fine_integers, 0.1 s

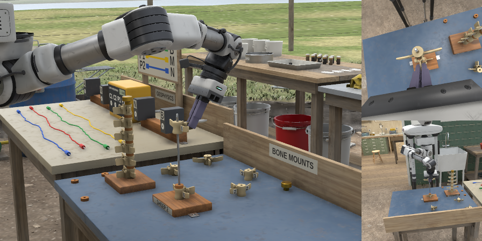R 683 -83 221, -48 5 -88, 11 99 0, 3. Base. Camera -126 -1349 546, 51 83 -21, 85 -53 -3
68300,-8296,22057,-1489,-26392,-345,271,0,0,0

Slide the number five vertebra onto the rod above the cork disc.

68297,-8295,17958,-1491,-26417,-332,40,-8,-5,0
